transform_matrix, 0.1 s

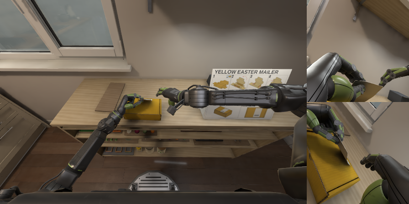R 462 -65 980, 19 13 -97, 80 55 23, 96, tips 15 -21 118, 21 115 119, 3 116 119, -12 116 116, -28 113 96. L 487 69 987, 34 -93 -15, -77 -18 -61, 0, tips 15 -42 124, 23 -52 125, 7 -51 125, -10 -43 56, -22 -42 51. Base. Head 0 49. Camera 101 0 1408, 66 0 -75, 0 -100 0
right matrix: -0.569 0.801 0.189 0.462 0.823 0.554 0.127 -0.065 -0.002 0.228 -0.974 0.980; gripper: 0.096; thumb: 0.015 -0.021 0.118; index: 0.021 0.115 0.119; middle: 0.003 0.116 0.119; ring: -0.012 0.116 0.116; little: -0.028 0.113 0.096
left matrix: -0.543 -0.769 0.338 0.487 -0.326 -0.178 -0.929 0.069 0.774 -0.615 -0.154 0.987; gripper: 0.000; thumb: 0.015 -0.042 0.124; index: 0.023 -0.052 0.125; middle: 0.007 -0.051 0.125; ring: -0.010 -0.043 0.056; little: -0.022 -0.042 0.051
base: 0.000 0.000 0.000
head: -0.001 0.848

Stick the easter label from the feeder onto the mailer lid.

right matrix: -0.569 0.800 0.190 0.461 0.822 0.555 0.128 -0.045 -0.003 0.229 -0.974 0.973; middle: 0.004 0.116 0.119; ring: -0.013 0.116 0.116
left matrix: -0.512 -0.793 0.331 0.482 -0.329 -0.175 -0.928 0.069 0.794 -0.584 -0.171 0.977; thumb: 0.015 -0.058 0.117; index: 0.022 -0.043 0.121; middle: 0.005 -0.043 0.120; ring: -0.011 -0.042 0.056; little: -0.021 -0.042 0.051
